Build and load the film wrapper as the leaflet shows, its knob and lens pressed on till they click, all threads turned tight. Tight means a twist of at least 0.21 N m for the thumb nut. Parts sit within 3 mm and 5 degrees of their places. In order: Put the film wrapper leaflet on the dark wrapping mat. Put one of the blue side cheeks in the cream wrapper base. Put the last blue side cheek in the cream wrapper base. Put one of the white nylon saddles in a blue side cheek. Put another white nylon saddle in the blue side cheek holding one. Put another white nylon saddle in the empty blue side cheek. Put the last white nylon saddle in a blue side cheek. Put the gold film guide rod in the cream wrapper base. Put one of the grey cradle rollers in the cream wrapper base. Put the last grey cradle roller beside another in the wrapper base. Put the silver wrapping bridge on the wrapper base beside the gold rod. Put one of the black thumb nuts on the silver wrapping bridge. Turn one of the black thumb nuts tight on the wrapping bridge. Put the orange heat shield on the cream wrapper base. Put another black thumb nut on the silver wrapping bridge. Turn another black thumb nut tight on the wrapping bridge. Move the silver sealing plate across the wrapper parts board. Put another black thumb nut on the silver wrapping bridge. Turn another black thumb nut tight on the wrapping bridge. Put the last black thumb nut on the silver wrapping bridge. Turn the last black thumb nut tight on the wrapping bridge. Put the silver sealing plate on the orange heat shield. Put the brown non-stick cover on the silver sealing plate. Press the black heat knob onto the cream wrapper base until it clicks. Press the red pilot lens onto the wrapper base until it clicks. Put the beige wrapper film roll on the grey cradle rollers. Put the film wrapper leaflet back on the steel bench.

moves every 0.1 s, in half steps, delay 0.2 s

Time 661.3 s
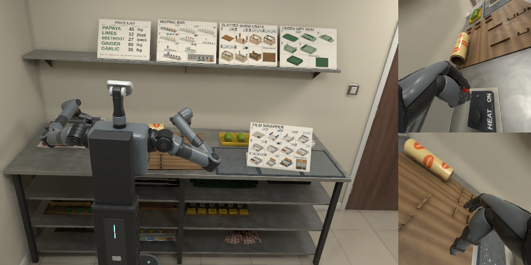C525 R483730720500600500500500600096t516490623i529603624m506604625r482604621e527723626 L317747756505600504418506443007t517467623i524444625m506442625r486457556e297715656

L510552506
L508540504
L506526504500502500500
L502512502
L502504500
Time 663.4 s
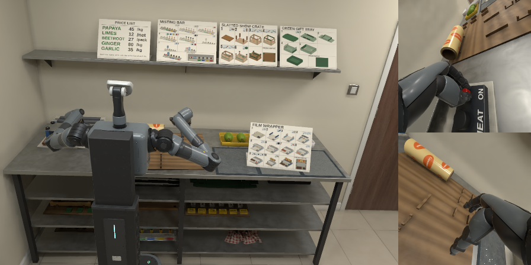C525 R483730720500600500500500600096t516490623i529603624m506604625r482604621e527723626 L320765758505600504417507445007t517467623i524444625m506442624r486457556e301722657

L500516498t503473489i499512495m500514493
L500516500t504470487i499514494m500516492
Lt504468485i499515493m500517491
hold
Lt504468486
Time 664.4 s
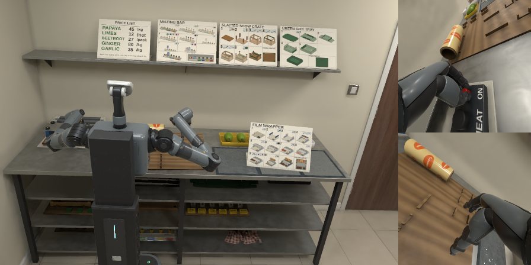C525 R483730720500600500500500600096t516490623i529603624m506604625r482604621e527723626 L320766758505600505417507445007t517467623i524445624m506442624r486457556e301722657

L500490498
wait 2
L500494498t502483495i499508497m500509496
L500498498t500500499i500501500m500501500
Lt500501500i500499500m500499500
Lt500501500i500499500m500499500
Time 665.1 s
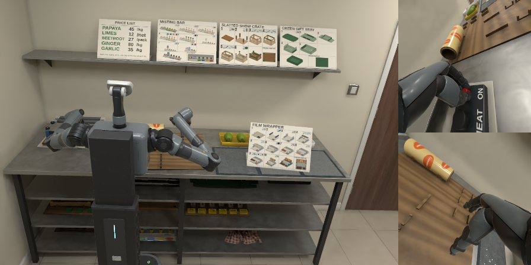C525 R483730720500600500500500600096t516490623i529603624m506604625r482604621e527723626 L320765758506600504417507445007t517467623i524444624m506442625r486457556e301722657

Lt500501500i500498499m500498499
Lt500502499i500498499m500498499
Lt500507499i501489499m500492499r500501504
Lt500506500i501489500m500491499r500503506
Lt500503501i501492501m500494500r500503507
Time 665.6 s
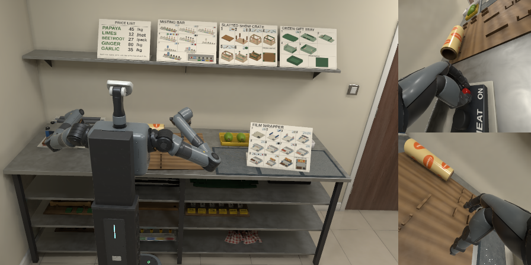C525 R483730720500600500500500600096t516490623i529603624m506604625r482604621e527723626 L320765758506600504417507445014t516470623i525441624m506438625r486457556e301722657

Li500498501m500499501r500501506
L500498500r500500504
L502486500r500500503
L502470500m500501500
L500454500
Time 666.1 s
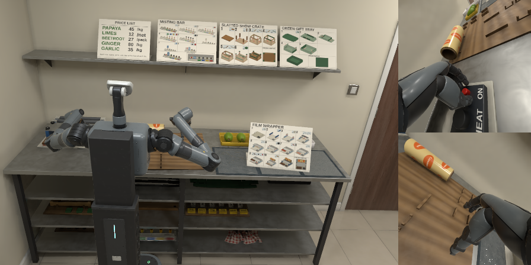C525 R483730720500600500500500600096t516490623i529603624m506604625r482604621e527723626 L320765758506600504417507445026t516475624i525432625m506431625r487460565e301722656

L500442500
L500438500
L500442500
L500456500
L500472502
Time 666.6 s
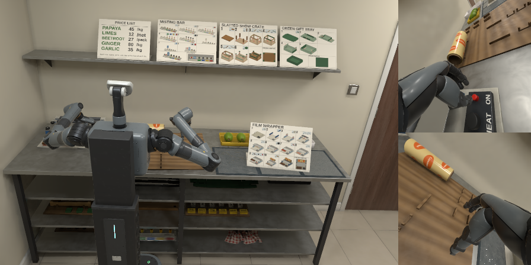C525 R483730720500600500500500600096t516490623i529603624m506604625r482604621e527723626 L320751758506600504417507445026t516474624i525432625m506432625r487460567e299718657

L500488500
L500496500
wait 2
Lt500501500i500498500m500501499
Lt500509501i501489502m500508494
Lt500523502i502477502m500519478
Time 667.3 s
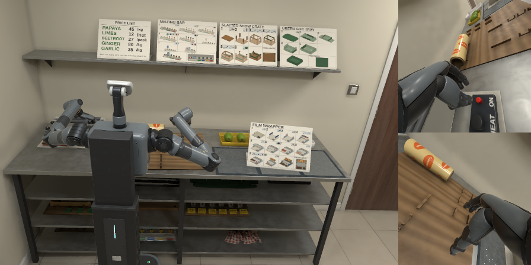C525 R483730720500600500500500600096t516490623i529603624m506604625r482604621e527723626 L320746758506600504417507445026t516474624i525432625m506432625r487460567e298716658

Lt501532499i503469499m500521464
Lt501529497i503475497m500513461
Lt501519496i502485497m500506472
Lm500502489
Lm500501495
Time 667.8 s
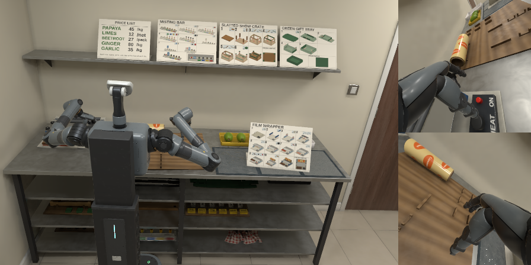C525 R483730720500600500500500600096t516490623i529603624m506604625r482604621e527723626 L320746758506600504417507445064t517507624i529398625m506455584r487460567e298716658

hold
Rt501499500m500499500
Ri500501500m500486499r501492501
Rt500498499i500502499m500457486r503469496
Rt500498499m500445462r505442473
Rm500458454r504446450
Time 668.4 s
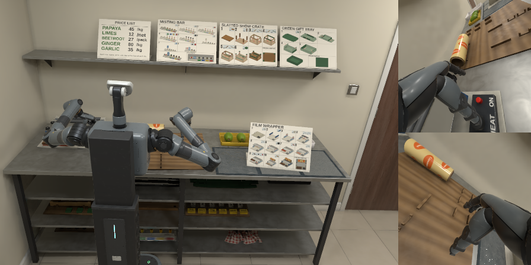C525 R483730720500600500500500600096t517490623i529604624m506600625r482602621e527723626 L320746758506600504417507445071t517513622i529395624m506456575r487460567e298716658

Rm500481465r502469454
Rt500499500r500492474
Rm500499495r500499492
Rr500501495
Rr500501496
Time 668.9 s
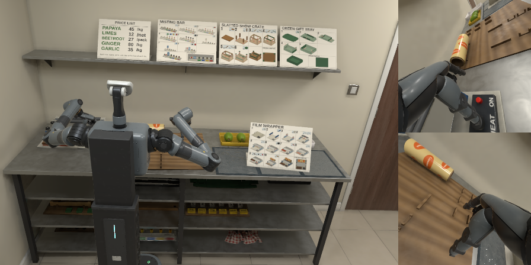C525 R483730720500600500500500600068t517487622i529601625m506544577r487540572e527723626 L320746758506600504417507445071t517513622i529395624m506456575r487460567e298716658

R496500508500500502500 L502492502500498500500
R491502524500500504500 L508480508498492498500
R483506544502500510500 L522478517496482494500
R476510565502498514500 L541488531492472488500
R466512585502498518500 L555496543488460482500
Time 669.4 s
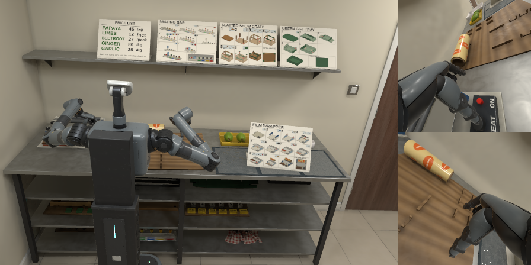C525 R482730722498600500500500600069t517487622i529601625m506544575r487540567e526723629 L321744758506600504419507442071t517513622i529395624m506456575r487460567e298715658

R461512601505498520500 L567498552485450480500
R457514609505498522500 L571496556485444478500e527510523
R455516613505498524500 L575496556489442476500e529514521
R453516613505498524500 L575496554493444474500
R453514613507498524500 L577496552495444472500
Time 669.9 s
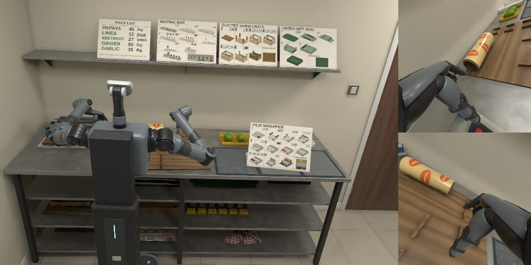C525 R473733746482598502499498600069t517487622i529601625m506544575r487540567e519725646 L337741770522598498449509415071t517513622i529395624m506456575r487460567e305717665

R453514615507500524500 L575498552497444472500
R453516615507500524500 L575502550499444474500
R453520613507498524500 L565516542499452478500
R457522607507498524500 L549536533502464482500
R462532589505500520500 L530546519502476488500
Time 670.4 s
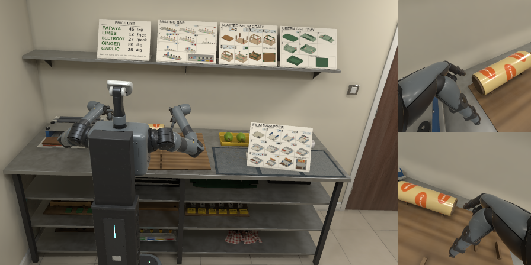C525 R460737777461592505498494600069t517487622i529601625m506544575r487540567e502724668 L358740784544589510501510401071t517513622i529395624m506456575r487460567e316724670

R472546561504500512500 L512542508
R485550532504502506500 L502526500
R496540512502502504500
R500526502
hold
